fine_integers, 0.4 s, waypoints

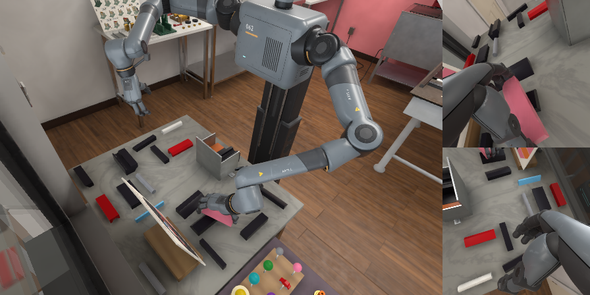R 476 -264 265, -54 -18 -82, 59 61 -53, 71, tips 17 2 124, 28 90 125, 6 90 124, -13 40 67. L 504 215 56, -5 -1 -100, -29 96 1, 96, tips 16 15 119, 30 -117 116, 6 -116 120, -19 -113 118. Base. Camera 871 546 854, -52 -50 -69, -73 68 6
47596,-26354,26484,-10886,-24013,5671,7140,1692,243,12351,2755,9040,12469,560,9025,12427,-1312,4038,6660,50422,21508,5590,4558,-30603,12,9600,1629,1527,11916,3034,-11710,11577,560,-11560,12010,-1860,-11309,11810,0,0,0

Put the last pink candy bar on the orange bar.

47576,-26356,26479,-10891,-24018,5671,7128,1685,272,12353,2771,9056,12469,560,9041,12429,-1304,4039,6650,48403,16468,6646,6389,-30331,109,9600,1779,-379,12322,3050,-10902,11858,560,-10433,12274,-1862,-11304,11815,-10,0,-4
